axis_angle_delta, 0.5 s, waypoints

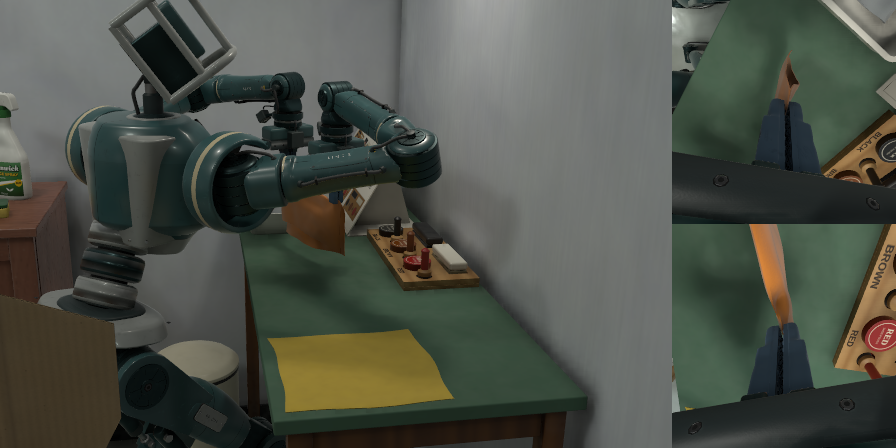R 334 -192 167, 0 0 -100, 97 -23 0, 2. L 382 7 166, 0 0 -100, 97 -23 0, 2. Base. Camera -795 -1273 584, 69 66 -29, 69 -72 1

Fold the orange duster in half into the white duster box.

right position: 0.0 0.5 0.4; rotation: -0.13 -0.31 -0.94 0.4; gripper: 0.0
left position: 0.2 0.5 0.4; rotation: 0.31 0.23 -0.92 0.4; gripper: 0.0
base: 0.0 0.0 0.0
